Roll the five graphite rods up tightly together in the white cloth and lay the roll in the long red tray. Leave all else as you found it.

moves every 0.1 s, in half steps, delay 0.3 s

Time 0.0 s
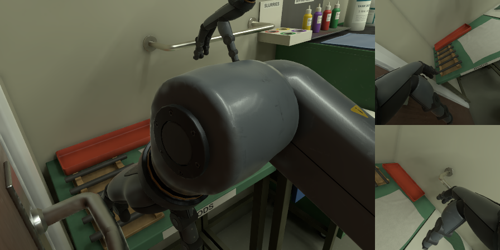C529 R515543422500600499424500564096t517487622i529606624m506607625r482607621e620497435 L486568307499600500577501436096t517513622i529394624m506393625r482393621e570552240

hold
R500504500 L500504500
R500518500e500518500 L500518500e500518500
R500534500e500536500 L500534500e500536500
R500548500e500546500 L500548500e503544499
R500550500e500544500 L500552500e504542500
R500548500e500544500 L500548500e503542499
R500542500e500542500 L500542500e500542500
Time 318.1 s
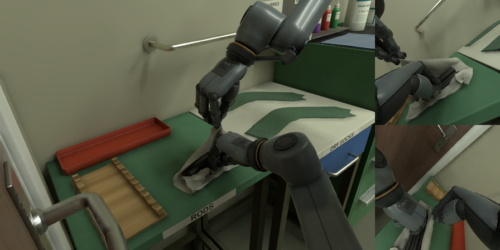C529 R511568378490599512418499443000t515543623i524550625m506548625r487548621e604480429 L515600383469588537558548434000t515452622i524447625m506449625r487453621e540575260

R499500495
hold
hold
hold
hold
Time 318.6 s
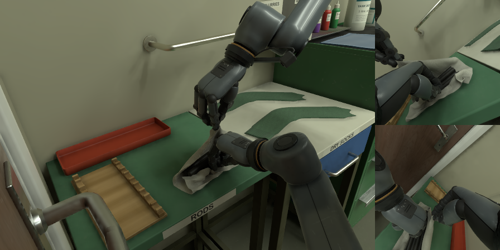C529 R511568376490599512418499443000t515543623i524550625m506548625r487548621e603481428 L515600383469588537558548434000t515452622i524447625m506449625r487453621e540575260

hold
hold
hold
hold
hold
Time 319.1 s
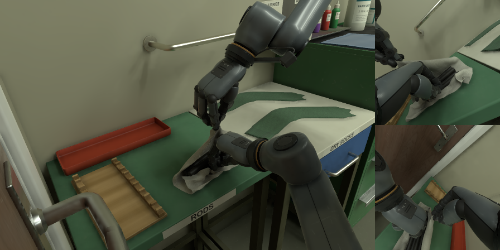C529 R511568376490599512418499443000t515543623i524550625m506548625r487548621e603481428 L515600383469588537558548434000t515452622i524447625m506449625r487453621e540575260

hold
hold
hold
hold
hold
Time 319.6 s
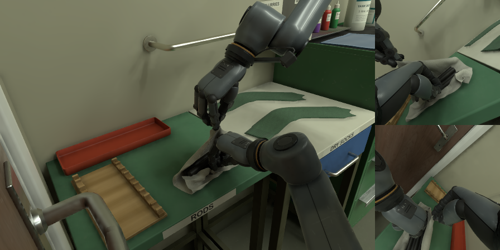C529 R511568376490599512418499443000t515543623i524550625m506548625r487548621e603481428 L515600383469588537558548434000t515452622i524447625m506449625r487453621e540575260

hold
hold
hold
hold
hold
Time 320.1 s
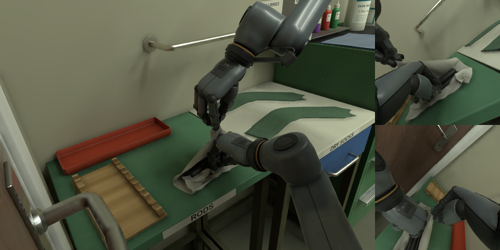C529 R511568376490599512418499443000t515543623i524550625m506548625r487548621e603481428 L515600383469588537558548434000t515452622i524447625m506449625r487453621e540575260

hold
hold
hold
hold
hold
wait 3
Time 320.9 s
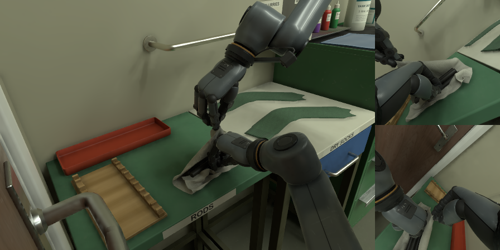C529 R511568376490599512418499443000t515543623i524550625m506548625r487548621e603481428 L515600383469588537558548434000t515452622i524447625m506449625r487453621e540575260

hold
hold
hold
hold
hold
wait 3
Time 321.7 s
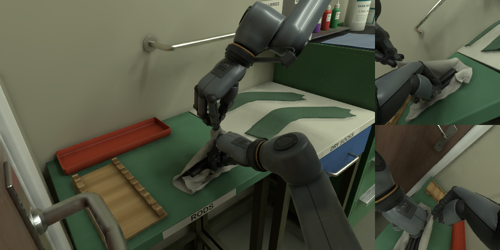C529 R511568376490599512418499443000t515543623i524550625m506548625r487548621e603481428 L515600383469588537558548434000t515452622i524447625m506449625r487453621e540575260

hold
hold
hold
hold
hold
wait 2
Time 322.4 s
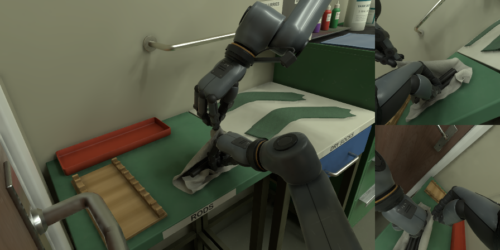C529 R511568376490599512418499443000t515543623i524550625m506548625r487548621e603481428 L515600383469588537558548434000t515452622i524447625m506449625r487453621e540575260

hold
hold
hold
hold
hold
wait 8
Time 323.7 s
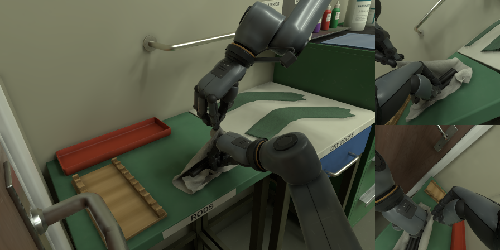C529 R511568376490599512418499443000t515543623i524550625m506548625r487548621e603481428 L515600383469588537558548434000t515452622i524447625m506449625r487453621e540575260

hold
hold
hold
hold
hold
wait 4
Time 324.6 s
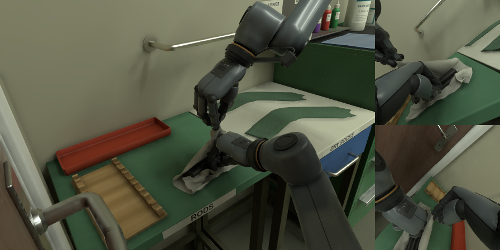C529 R511568376490599512418499443000t515543623i524550625m506548625r487548621e603481428 L515600383469588537558548434000t515452622i524447625m506449625r487453621e540575260

hold
hold
hold
hold
hold
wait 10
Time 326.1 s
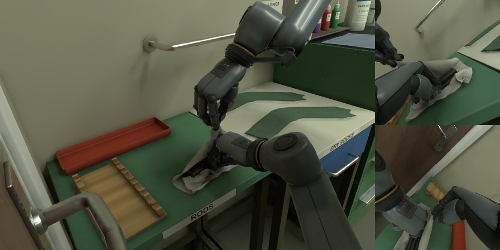C529 R511568376490599512418499443000t515543623i524550625m506548625r487548621e603481428 L515600383469588537558548434000t515452622i524447625m506449625r487453621e540575260

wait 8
R487492513
R476486528e488466481
R471486532e484464476
R470490531e481472477
R468494530e479480480 L501500498
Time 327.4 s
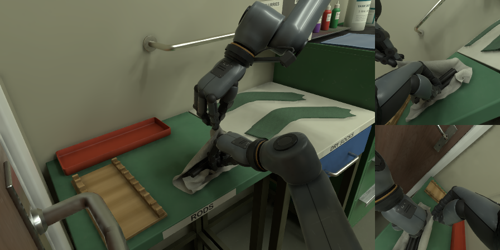C529 R509567378490599512418499443000t515543623i524550625m506548625r487548621e602478427 L515600383469588536557548434000t515452622i524447625m506449625r487453621e540575260

R469496528e478486482 L504498498
R470500526e480498487 L510492492502498504500
R470502526 L519486488506496506500t506471484i498521490m500511494
R474504524499500497500 L531480491509492508500t505482490i499513494m500505496r500496500
R475506522 L542480497513490510500t502502499i500497500m500495499r499486501
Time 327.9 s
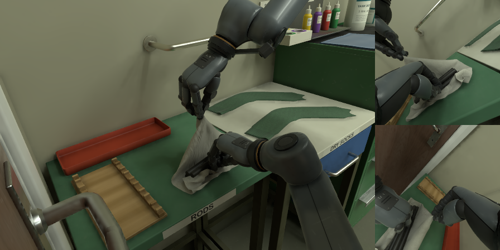C529 R502566385490599512418499443000t515543623i524550625m506548625r487548621e598473422 L516600382469588536558548434000t515452622i524447625m506449625r487453621e540575259

R484504514 L547484508513488513500t501518502i501491500m500488500r499484500
L550490514513488513500t500519502i501489500m500488501r499488500e528514524
L546496517512490512500t500516502m500491501r499493499
L536502515510492511500t500506501m500497500r500497500
L528512512508494510500t501502500
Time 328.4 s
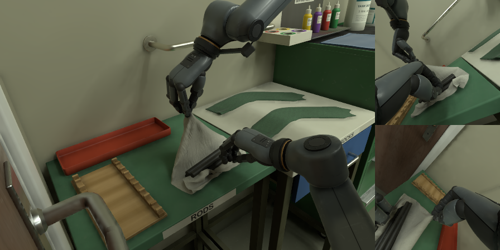C529 R495567391491599512418500443000t515543623i524550625m506548625r487548621e594477422 L524596381459581541558558443000t516456622i524443625m506443624r486441622e548576259

L520516513506496509500
L512510507
L505504503
hold
hold
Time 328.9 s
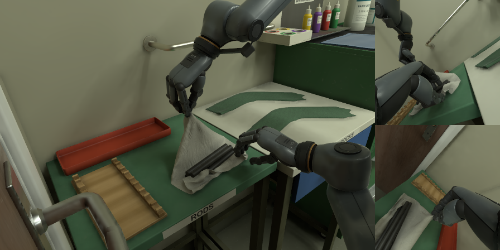C529 R495567391491599512418499443000t515543623i524550625m506548625r487548621e594477422 L533597386447572545555569453020t517472624i525435625m506435625r486435621e552579266

hold
hold
hold
L497502505t500501500m500499500r500499500
L492502509t500505500i500495500m500495500r500495500
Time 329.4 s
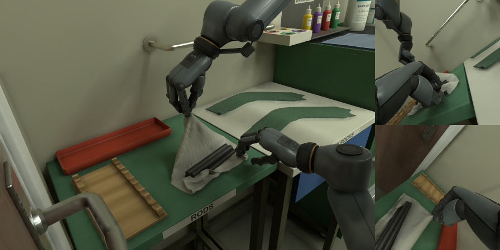C529 R495567391491599512418499443000t515543623i524550625m506548625r487548621e594477422 L533598386448573545555569453021t517472623i525435625m506435625r486435621e552579266

L490502513
L491502511
L491502511
L491500511
L491500511
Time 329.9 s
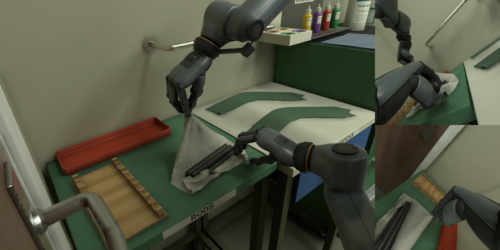C529 R495567391491599512418499443000t515543623i524550625m506548625r487548621e594477422 L532598388448573545555569453029t517476624i526430625m506431625r485430621e551580268

L490500508
L490500508
L492500509
L492500509
L492500509
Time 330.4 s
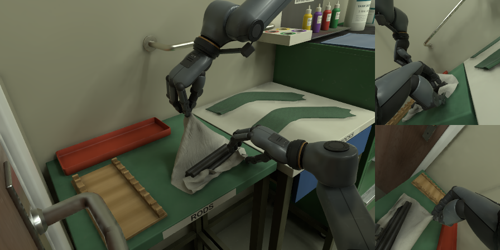C529 R495567391491599512418499443000t515543623i524550625m506548625r487548621e594477422 L529598390448573545555569453030t517476623i526430625m506430625r485430621e550580270

hold
hold
hold
hold
L498498508
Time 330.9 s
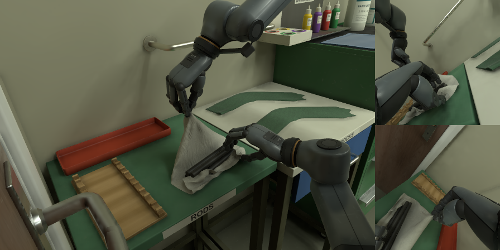C529 R495567391491599512418499443000t515543623i524550625m506548625r487548621e594477422 L527598392448573545555569453030t517476623i526430625m506430625r485430621e550580271

L494498513
L493498515
L494498510
L496498507
L497498505
hold
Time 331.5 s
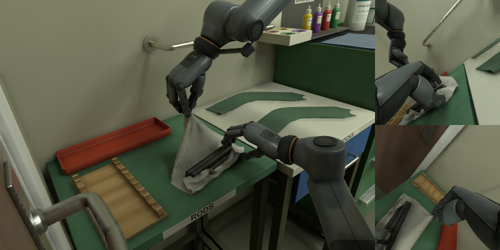C529 R495567391491599512418499443000t515543623i524550625m506548625r487548621e594477422 L526598395448573545555569453030t517476623i526430625m506430625r485430621e549581274

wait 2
L501502498t500497500i500503500m500501500r501506500
L502504497t500491498i500506498m500503499r501507500
L503504495t500495500i499506500m500505500r500504500
L504504498t500494499i500504499m500502499r500503500
L504504498t501486496i499508498m500504499r500503500
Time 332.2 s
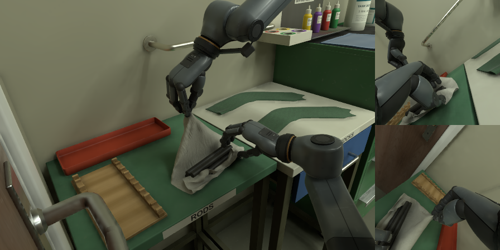C529 R495567391491599512418499443000t515543623i524550625m506548625r487548621e594477422 L526598396448573545555569453029t517476623i526430625m506430625r485431621e549581275

Lt500499501i500503500m500504500r500505500
L501502498t500502502i500501501
L501502498t499504503i500501502m500503501r500504500
L502502497t500498500i500503500m500504500
Lt500496500i500504500m500505500
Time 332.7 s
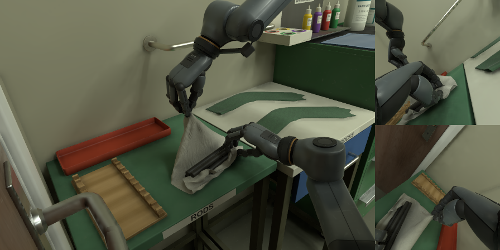C529 R495567391491599512418499443000t515543623i524550625m506548625r487548621e594477422 L527599395448573545555569453010t517465622i525440624m506437624r486439621e549581274

L503500499t501488497i499507498m500503499r500504500
Lt502477491i499513495m500505497r500504500
L500502500t504468484i499518492m500509496r500505500
hold
Li499516492
